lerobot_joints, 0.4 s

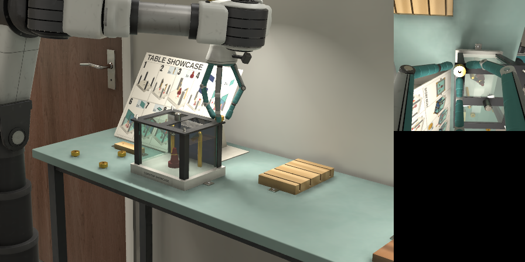R joints 84 52 -85 92 -94 90 69, 533 -231 172, 0 1 -100, -88 47 1, 31, tips 0 -22 199, 19 10 200, -18 11 199. Torso joints 455. Base. Camera -795 -1332 637, 72 64 -28, 67 -74 1
{"j1.pos": 83.9, "j2.pos": 51.8, "j3.pos": -85.2, "j4.pos": 92.5, "j5.pos": -93.9, "j6.pos": 90.0, "j7.pos": 68.6, "grip.pos": 18, "thumb_x.pos": 0.0, "thumb_y.pos": -21.9, "thumb_z.pos": 199.2, "index_x.pos": 19.3, "index_y.pos": 10.4, "index_z.pos": 199.5, "middle_x.pos": -18.4, "middle_y.pos": 10.7, "middle_z.pos": 198.9, "t1.pos": 454.6, "forward.pos": 0.0, "left.pos": 0.0, "turn_left.pos": 0.0}

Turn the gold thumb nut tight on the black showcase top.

{"j1.pos": 84.6, "j2.pos": 52.0, "j3.pos": -86.4, "j4.pos": 92.7, "j5.pos": -93.5, "j6.pos": 89.1, "j7.pos": 10.6, "grip.pos": 18, "thumb_x.pos": 0.0, "thumb_y.pos": -22.5, "thumb_z.pos": 199.2, "index_x.pos": 19.2, "index_y.pos": 11.2, "index_z.pos": 199.5, "middle_x.pos": -18.6, "middle_y.pos": 10.7, "middle_z.pos": 198.9, "t1.pos": 455.8, "forward.pos": -0.1, "left.pos": 0.1, "turn_left.pos": 0.0}
